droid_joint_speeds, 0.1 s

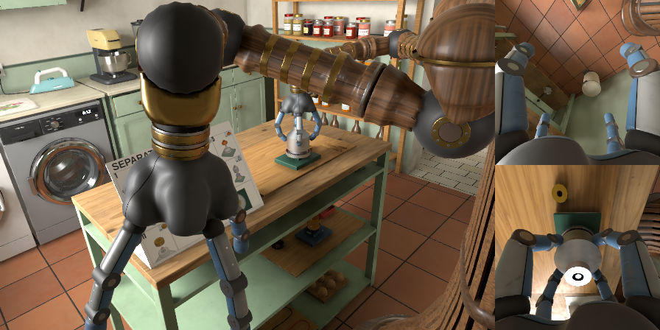R joints 71 88 -95 119 86 -87 -65, 575 -372 933, 0 0 -100, -40 92 0, 82, tips 0 -50 178, 51 0 178, 0 52 178, -50 0 178. L joints -5 105 75 123 -103 -95 -48, 374 636 1158, 13 7 -99, -30 -95 -10, 195, tips 0 110 179, 110 0 179, 0 -110 179, -110 0 179. Torso joints 287. Base. Camera 119 910 1491, 42 -79 -44, -89 -45 -6

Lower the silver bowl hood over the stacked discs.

[0.00, -0.04, -0.06, -0.03, -0.04, 0.03, -0.20, 0.66, 0.000, 0.000, 0.000, 0.000, 0.000, 0.000, 0.000, 0.000, 0.000, 0.000, 0.000, 0.000, 0.00, 0.00, 0.00, 0.00, 0.00, 0.00, 0.00, 0.00, 0.000, 0.000, 0.000, 0.000, 0.000, 0.000, 0.000, 0.000, 0.000, 0.000, 0.000, 0.000, -0.001, 0.000, 0.000, 0.00]
